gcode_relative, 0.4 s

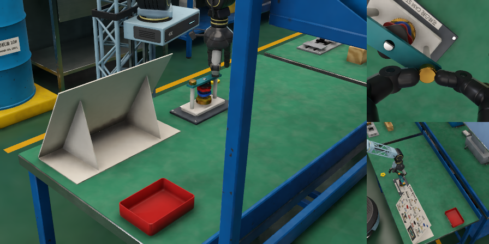R 532 -355 977, -1 3 -100, -33 94 3, 19, tips 0 -23 157, 30 95 176, 0 19 159, -30 95 176. Base. Camera 1174 -1846 1640, -41 78 -47, 88 47 2

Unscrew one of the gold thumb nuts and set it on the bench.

G91 G1 X-2.5 Y1.2 Z0.3 A-0.1 B-0.3 C41.8 S3.7
